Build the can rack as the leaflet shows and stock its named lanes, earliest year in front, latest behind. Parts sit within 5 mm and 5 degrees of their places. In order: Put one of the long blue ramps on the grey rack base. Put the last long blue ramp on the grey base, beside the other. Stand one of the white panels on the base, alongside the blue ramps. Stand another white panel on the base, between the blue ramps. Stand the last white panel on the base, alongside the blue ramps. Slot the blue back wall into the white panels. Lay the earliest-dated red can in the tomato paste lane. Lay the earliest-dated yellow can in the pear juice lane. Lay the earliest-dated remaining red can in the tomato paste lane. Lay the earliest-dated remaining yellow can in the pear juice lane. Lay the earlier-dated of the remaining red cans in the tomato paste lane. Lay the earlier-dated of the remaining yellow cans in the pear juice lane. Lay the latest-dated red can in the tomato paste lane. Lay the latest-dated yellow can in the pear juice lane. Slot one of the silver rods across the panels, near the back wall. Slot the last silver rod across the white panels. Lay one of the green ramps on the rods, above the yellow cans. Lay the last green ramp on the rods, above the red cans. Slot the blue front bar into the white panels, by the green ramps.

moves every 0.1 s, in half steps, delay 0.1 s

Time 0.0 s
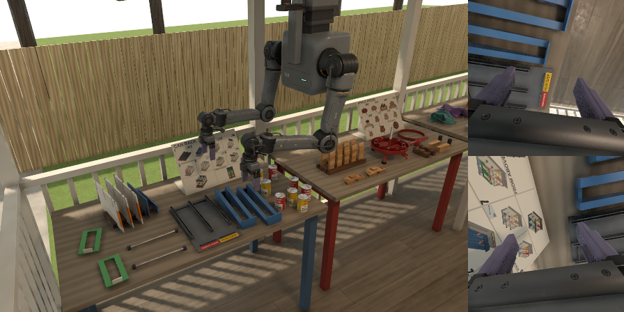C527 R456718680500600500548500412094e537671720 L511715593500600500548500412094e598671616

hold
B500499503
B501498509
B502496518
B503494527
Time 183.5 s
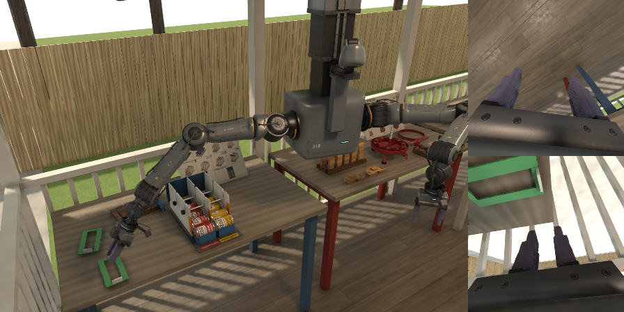C527 R372738504448580469552500414027e455641570 L681722526499600500405500532075e729629576

R500534500e500536502 L500536500e500536500
R500536500e500536500 L500536500e500536500
R500536500e500536500 L500536500e500536500
R500536502e500536502 L500536500e500538500
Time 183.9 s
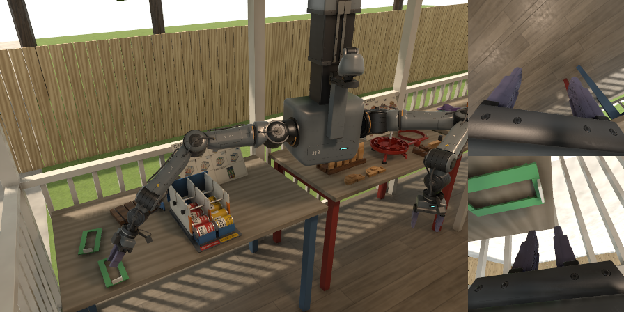C527 R372745504448580469552500414027e455649570 L681729526499600500405499532075e729637576

R500534500e500536500 L500536500e500536500
R500534500e500534500 L500534500e500534500
R500528500e500530502 L500526500e500530502
R500516500e498520504 L500514500e500522502
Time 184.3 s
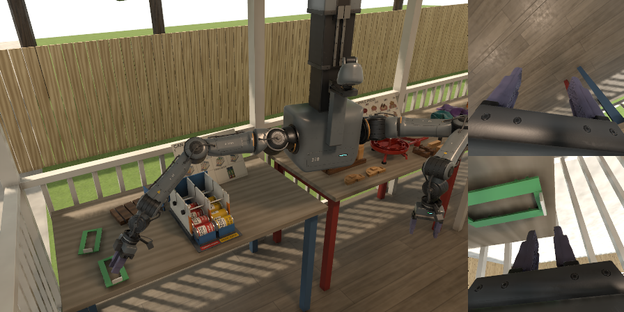C527 R372753504448580469552500414027e455657570 L681737526499600500405499532075e729645576

hold
hold
hold
hold
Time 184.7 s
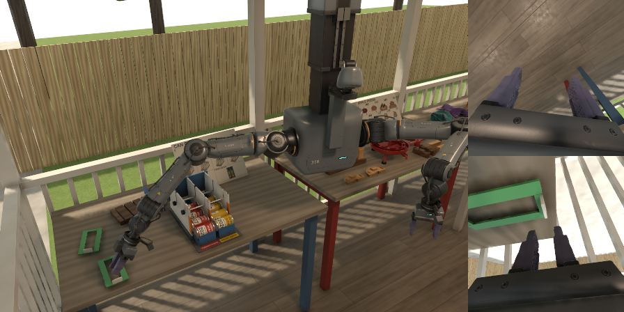C527 R372754504448580469551500414027e454659571 L681738526499600500405500532075e729648577

hold
R500516498
R502532498
R502540500
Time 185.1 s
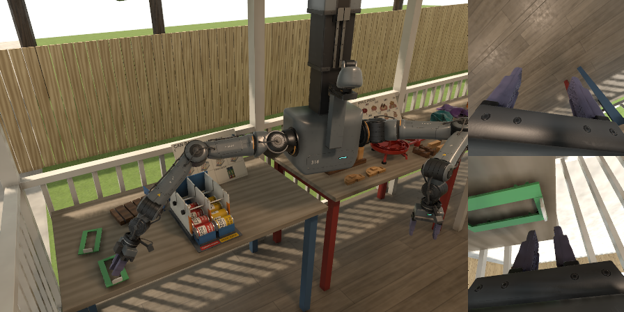C527 R372757504448580469552500414027e455660570 L681738526499600500405499532075e729648577

R500542500
R500538500
R502530500500500500473
R500518500
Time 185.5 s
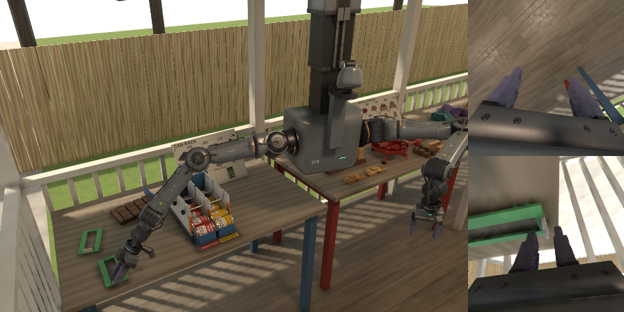C527 R372765504448580469551500414027e456666566 L681738526499600500405500532075e729648577

hold
hold
hold
hold
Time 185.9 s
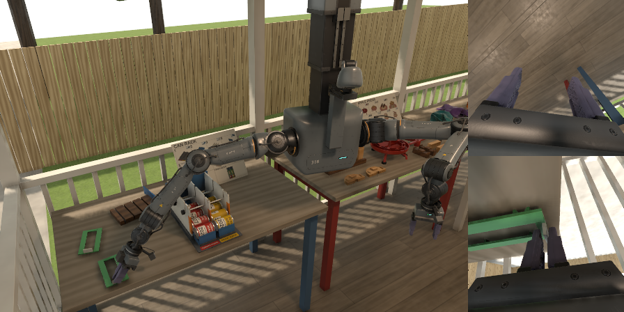C527 R372767504448580469552500414005e456668566 L681738526499600500405499532075e729648577

hold
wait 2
R508482499
R518458501500498500500
R530430504498496500500
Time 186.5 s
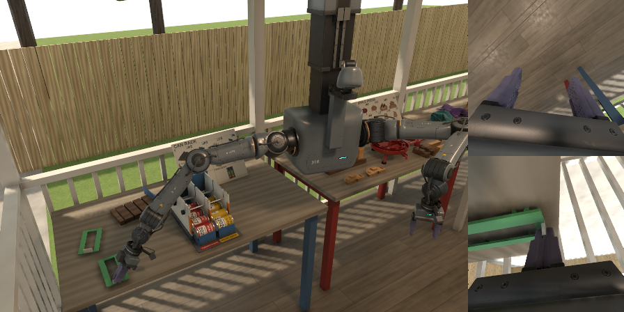C527 R373765504448580469552500414004e456666566 L681738526499600500405500532075e729648577

R546412505498496498500
R556400504498494496500
R562396502498494496500
R564394502498494498500
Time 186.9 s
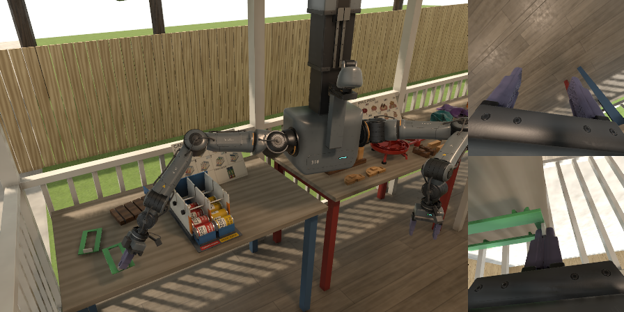C527 R382747505450579466554498416004e454649579 L681738526499600500405499532075e729648577

R562396504500494498500
R558400504500494498500
R552408502498494498500
R540432501498496498500
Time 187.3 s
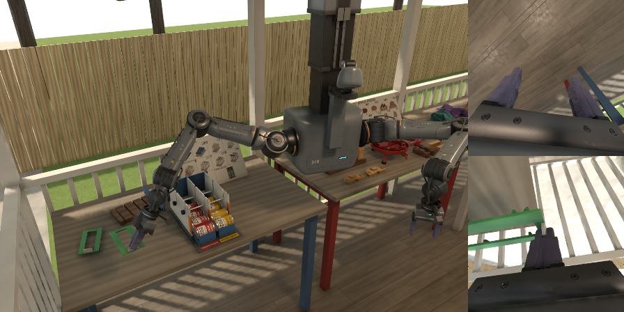C527 R396724506452580463558497418004e457634592 L681738526499600500405499532075e729648577

R526458502500498498500
R512480501500498498500
R504494500
hold
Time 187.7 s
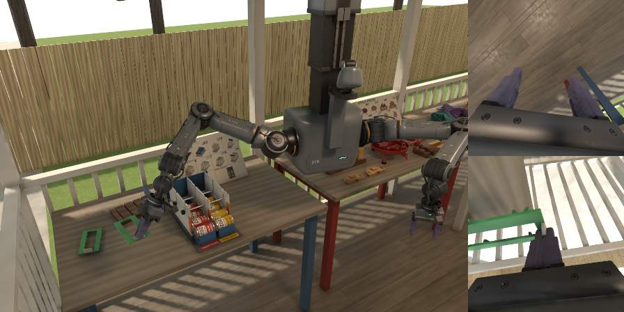C527 R402713506454580461560495420004e459628598 L681738526499600500405500532075e729648577

hold
B498502498
B492510493
R500500502 B485520485
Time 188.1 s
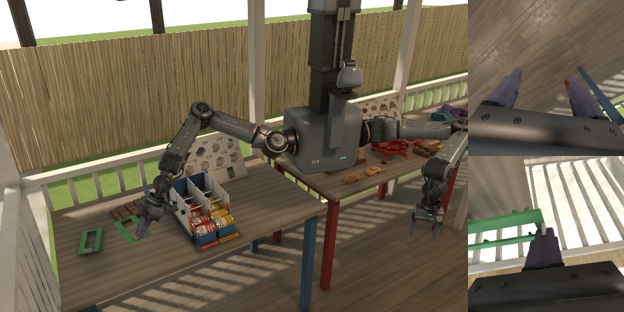C527 R402713507454580461559495420004e460628598 L681738526499600500406499533075e729648577

B477530477
B471539471
B467545467
B465548464
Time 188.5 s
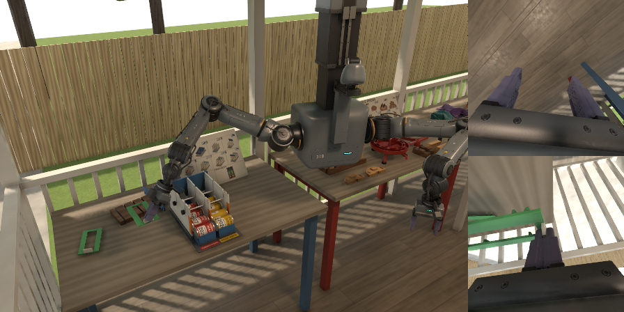C527 R406713536451580465553495415004e469628619 L685738534499600500408499540075e736648580

L502500500 B464550463
B465549464
B468545466
B472539470
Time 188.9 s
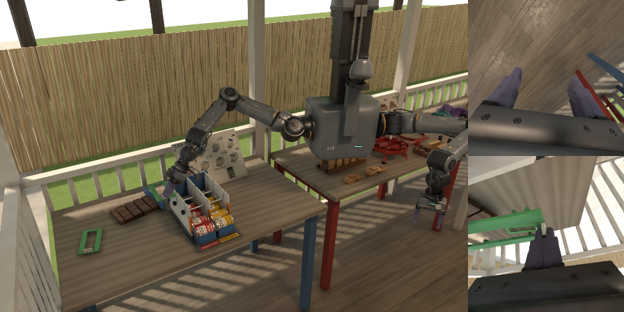C527 R417714578448580470543495410004e488628653 L694738545500600500413500550075e749648584

B477531476
B484521484
B492511492
hold
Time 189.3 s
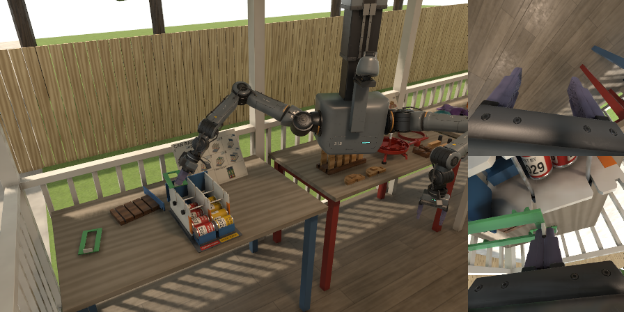C527 R425714602446580474537495407004e503628675 L700738550500600500417500555075e758648586

hold
hold
hold
hold
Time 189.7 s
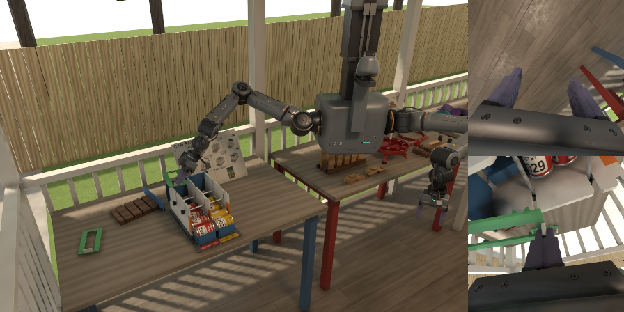C527 R425713601446580474537495407004e503628675 L699738550499600500417499555075e759648586

hold
hold
R522498496500498500500
R547498491498496500500
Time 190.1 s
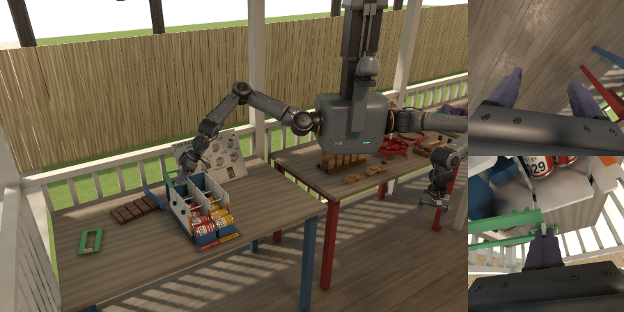C527 R425713601446580474537495407004e503628675 L699738550499600500417499555075e759648586

R575498487496494498500
R599496481496490496500
R613494478496488498500
R619494478496488498500
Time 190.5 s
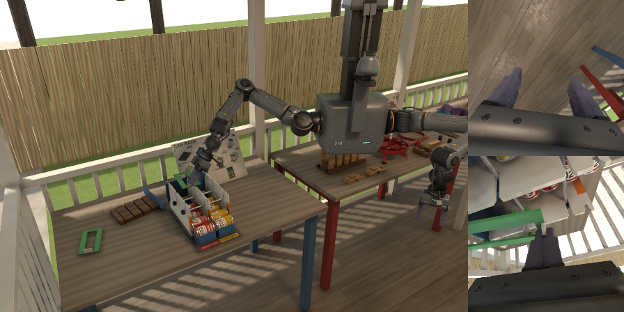C527 R444712598448579468543492410004e507626681 L699738550499600500417500555075e759648586

R613496478496490496500
R599498481496492496500
R567508487498494498500
R536518494
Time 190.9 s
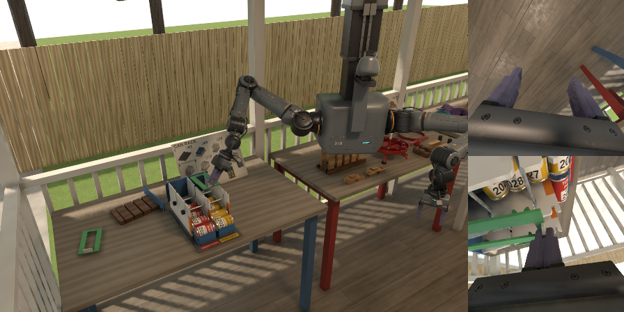C527 R467712594452579462549488413004e511623686 L699738550499600500417500555075e759648586

R514516497500498500500
hold
hold
hold
hold
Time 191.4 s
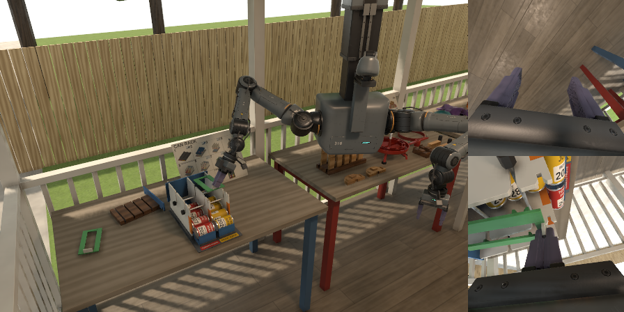C527 R470714593452579462550488414004e510624686 L699738550499600500417500555075e759648586

hold
R498498498
hold
R498500498
hold
R500500500
